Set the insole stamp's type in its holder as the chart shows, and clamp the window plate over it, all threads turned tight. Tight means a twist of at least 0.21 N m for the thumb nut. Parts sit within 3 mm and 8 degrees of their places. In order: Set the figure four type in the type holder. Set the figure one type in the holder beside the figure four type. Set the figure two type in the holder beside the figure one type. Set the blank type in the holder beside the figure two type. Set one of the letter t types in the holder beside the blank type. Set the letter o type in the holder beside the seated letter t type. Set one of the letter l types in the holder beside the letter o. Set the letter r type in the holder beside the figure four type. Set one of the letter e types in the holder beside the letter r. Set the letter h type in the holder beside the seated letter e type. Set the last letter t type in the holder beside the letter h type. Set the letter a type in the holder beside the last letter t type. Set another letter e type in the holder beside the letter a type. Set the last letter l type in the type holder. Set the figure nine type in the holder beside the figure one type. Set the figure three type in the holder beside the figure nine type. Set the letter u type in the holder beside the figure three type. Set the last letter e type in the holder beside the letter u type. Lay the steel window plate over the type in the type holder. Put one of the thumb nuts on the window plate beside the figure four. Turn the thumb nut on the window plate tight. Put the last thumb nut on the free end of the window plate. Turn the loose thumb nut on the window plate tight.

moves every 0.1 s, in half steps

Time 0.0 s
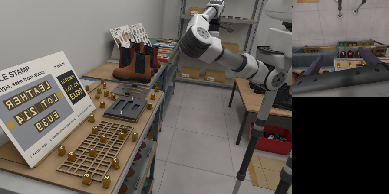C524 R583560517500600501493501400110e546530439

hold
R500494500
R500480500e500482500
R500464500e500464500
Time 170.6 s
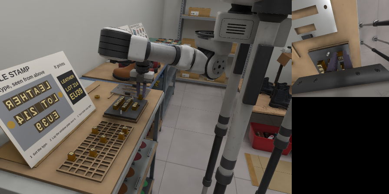C524 R501609496500600500597500475017e480530410

R492472471e520490458
R486496456e524504450
R485522450e525512446
R490528461
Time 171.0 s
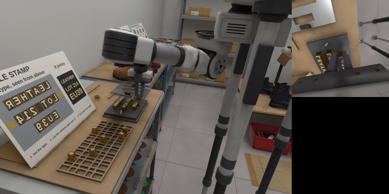C524 R498608487500600500597500475017e485530400

R494520479
R497510490
hold
hold
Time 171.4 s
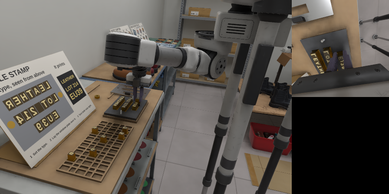C524 R497611484500600500597500475017e486532397

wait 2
R499502498
R499506496
R499506496
R497506497
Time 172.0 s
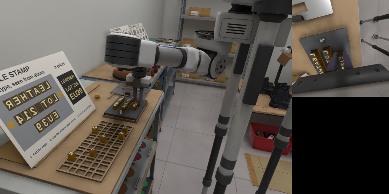C524 R497612483500600500597500475017e487532396

hold
R501502498
R501502498
R499504498
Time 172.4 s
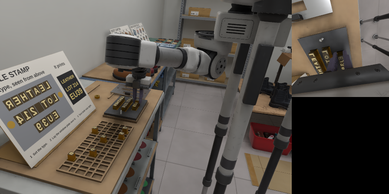C524 R497613483500600500597500475017e487532396

R498504499
R498506501
R499508498
R501510498
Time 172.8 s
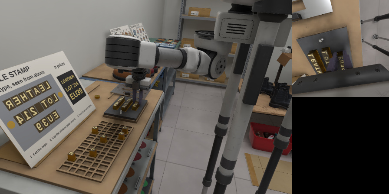C524 R497614483500600500597500475017e486533396

R499510496
R499506496
hold
hold
R500500500500500500500
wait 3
R499500498500500500510
hold
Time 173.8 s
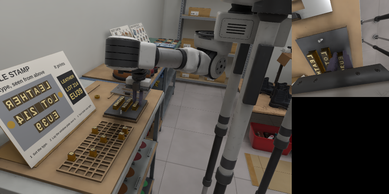C524 R497615483500600500597500475017e486534396

hold
hold
R500500500
hold
R500498500
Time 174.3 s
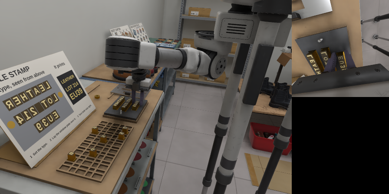C524 R497615483500600500597500475027e487534396

R499488498
R498476501500502500500
R498462509500510500500
R494456524500522500540
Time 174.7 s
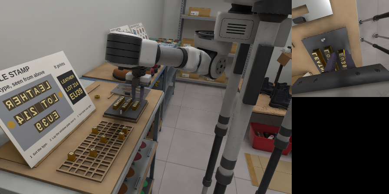C524 R497610483500600500596500472027e487531396

R489466546500540500540
R484482566501558502540
R482490588501576502540
R479494601499588502539
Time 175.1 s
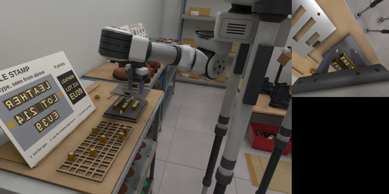C524 R493605500499600501570501429068e480530409

R479496607499592502500
R477498608501592502500
R478504603501592502500
R478512597499586502500
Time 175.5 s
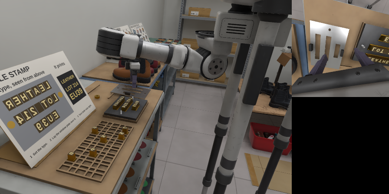C524 R489604521498600501517501401085e474534432

R482518581499572502500
R487518561501554502500
R491514537501534502500
R494508518501516502500
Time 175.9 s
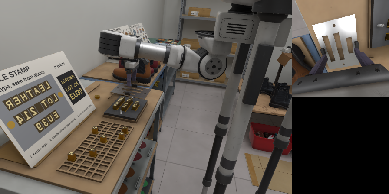C524 R486608535497600501475500403085e473537446

R498504507501506502500
hold
hold
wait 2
R503508497502498499500
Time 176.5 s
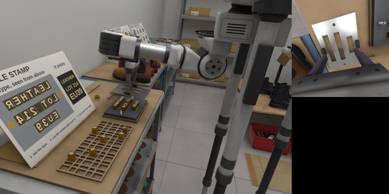C524 R486608535496600501472500404085e473537447

R507516496502496499500
R506528498
R500536500
R498532501
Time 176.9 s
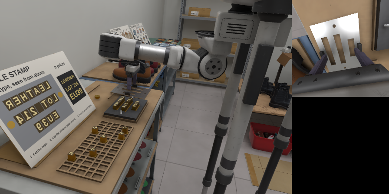C524 R487613535496600502474501403085e472540446

R498520501500500500524
R500510500
hold
hold
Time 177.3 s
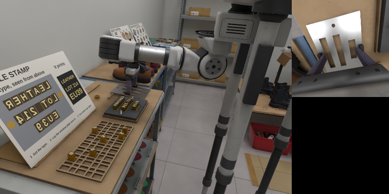C524 R487617535496600502474501403099e472542447

hold
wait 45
R500496500
R500482500
R499460498500498500500
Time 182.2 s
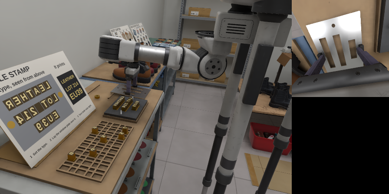C524 R487616535496600502474501403101e472541447

R498436494502496501500
R499428488502490501500
R500444469500474500500
R499466451499458498500
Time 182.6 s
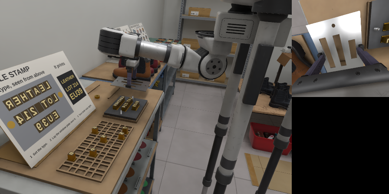C524 R487604531496600502484501401101e473534442

R498484430501444498500
R498496414501432498500
R500500405501426498500e518492404
R500498405501426498500e524494405
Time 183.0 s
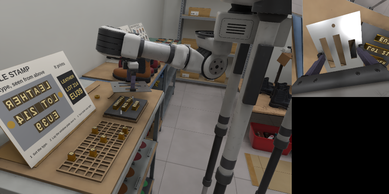C524 R486603514497600502533502406101e475532424

R498498405499426498500
R498500407499426498500
R498502407499426498500
R499504409499428498500
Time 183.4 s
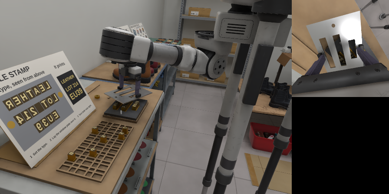C524 R485604493498600501579502438101e483530404

R500508421499438498500
R501508440499452498500
R500504463499470498500
R499500480499484498500
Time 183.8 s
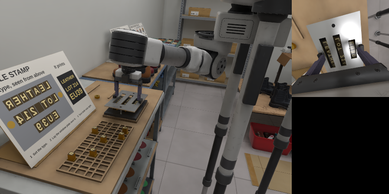C524 R485606480499600501596501472101e491529391

R500498492
hold
hold
R500498500
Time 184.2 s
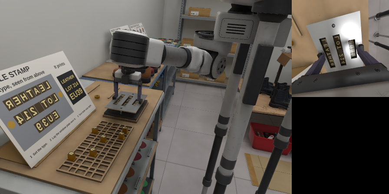C524 R485606479500600500597500474101e492529390

hold
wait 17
R501496502
R501496504
R501498502
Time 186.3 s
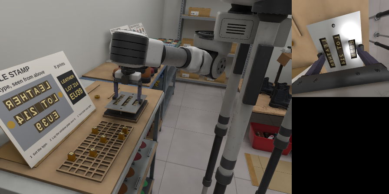C524 R485607479500600500597500474101e491529391

R500500500
R499500498
R501498498
R501498498
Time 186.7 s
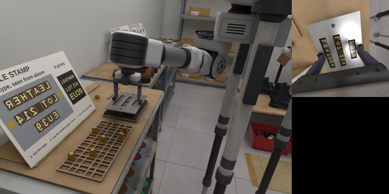C524 R485608479500600500597500474101e491530390

R500500500
R500500500
R501502502
R502504501
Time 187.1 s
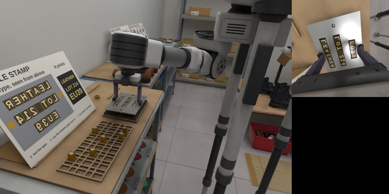C524 R485608479500600500597500474101e491530391

R502504499
R500504500
R500504500
R500500500
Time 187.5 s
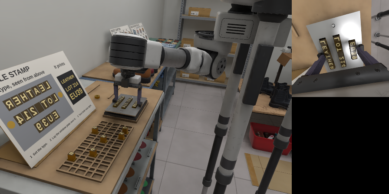C524 R485610479500600500597500474101e490531391

hold
hold
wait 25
R500496500501500502490
hold
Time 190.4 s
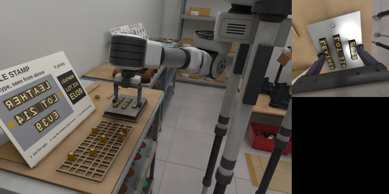C524 R485611479499600501597501474100e491531391

hold
hold
hold
R500494500
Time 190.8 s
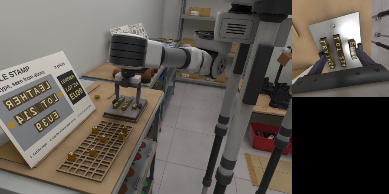C524 R485610479499600501597501474091e491531391

R500484500
R497474503500496500500
R489468507500490500460
R475474515499480498460
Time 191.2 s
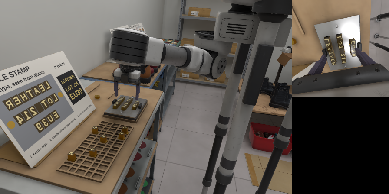C524 R484605480499600501597501477091e491528391

R458486528499466498460
R438500541498448501500
R423506552498434501464
R413508556500428500500
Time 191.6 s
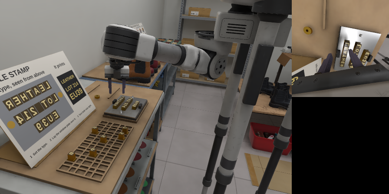C524 R469604490500600500598500521050e485527401

R410510557501426502500
R412516557501426502500
R415524555501428502500
R426528549501440502500
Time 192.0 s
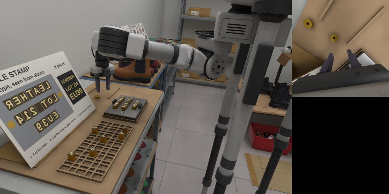C524 R450608502500600500573500568044e478530416

R442528538501452502500
R462520522500468500500
R480512511500484500500
R493506504501494502500
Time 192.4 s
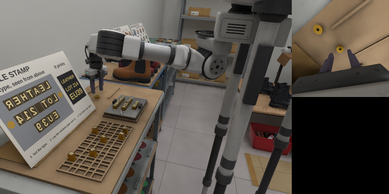C524 R444612506501600500558500582044e475534424

hold
R500500500
hold
hold
R497508503
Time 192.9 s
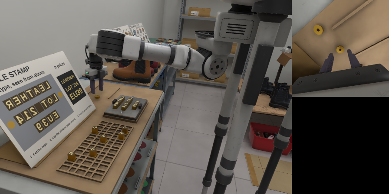C524 R443612507500600500557500582044e475534424

R495518503
R497530503
R499538502
R501532502
